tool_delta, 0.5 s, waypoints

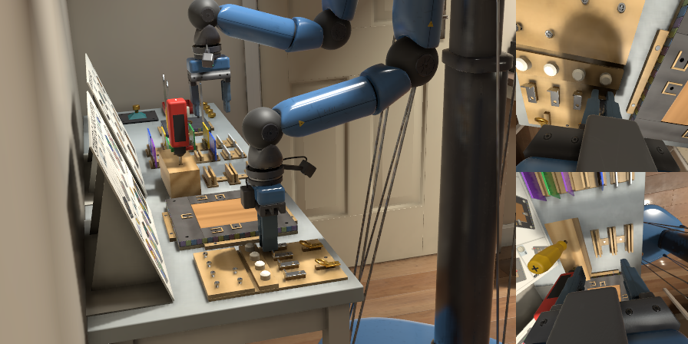R -130 400 1642, 1 100 0, 96 -1 26, 64. L -6 560 1215, 0 100 -1, -24 1 97, 14. Base. Camera 585, -2 33 95, 100 5 0

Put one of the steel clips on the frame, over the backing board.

R500500500 L500510475500500500486 B500500500
